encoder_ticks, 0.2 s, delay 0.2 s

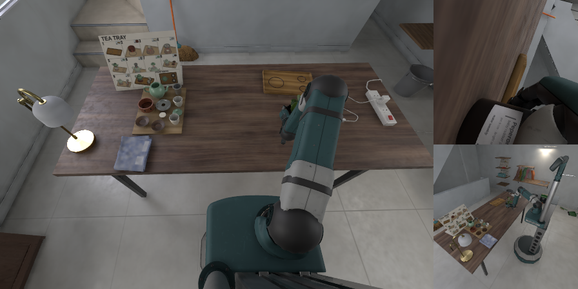R joints 20 67 101 -56 -73, 656 -249 42, 44 -77 -46, 87 49 0, 70, tips 16 7 124, 21 91 126, 4 93 125. Torso joints 663. Base. Head 0 60. Camera 7 173 848, 50 0 -87, 0 -100 0
2278,2815,3194,1406,1220,70,16,7,124,21,91,126,4,93,125,663,0,0,2048,2049,2730

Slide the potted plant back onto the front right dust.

2238,2818,3181,1417,1223,55,16,22,124,21,83,126,4,86,125,663,0,0,2048,2050,2730
